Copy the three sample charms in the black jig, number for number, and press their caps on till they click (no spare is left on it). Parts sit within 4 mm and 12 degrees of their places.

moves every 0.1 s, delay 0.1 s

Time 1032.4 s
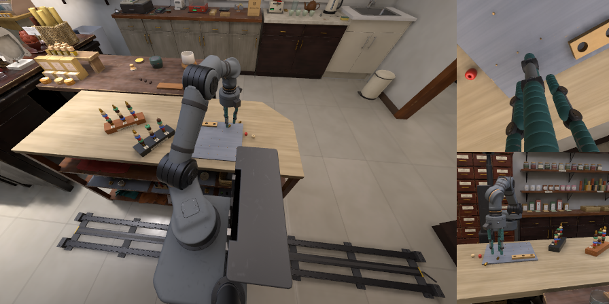C554 R500652414500600500401500488042e478562362

hold
R499503500500500500487
R499507500
R500512500
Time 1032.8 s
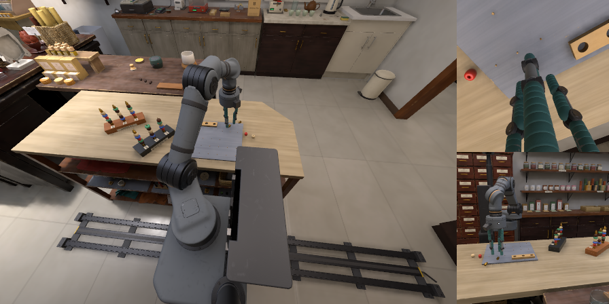C554 R500653414500600500401500488040e478562362

R500514500
R500514500
R500512500
R500507500
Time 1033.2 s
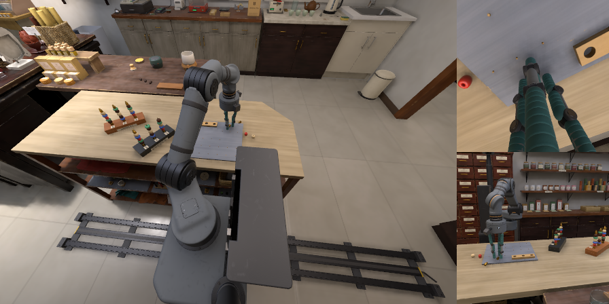C554 R500658414500600500401500488029e478564363

R500504500500499499480
hold
R500501500500500500500
hold
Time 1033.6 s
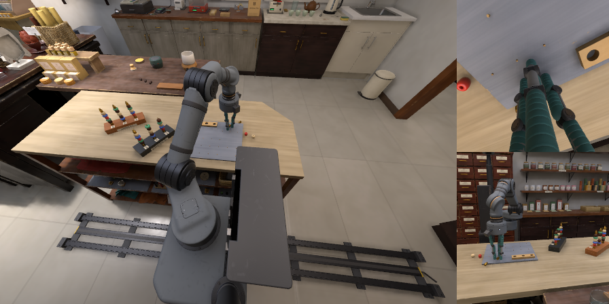C554 R500660414500600500401500487021e478565364

R500500500
hold
hold
hold
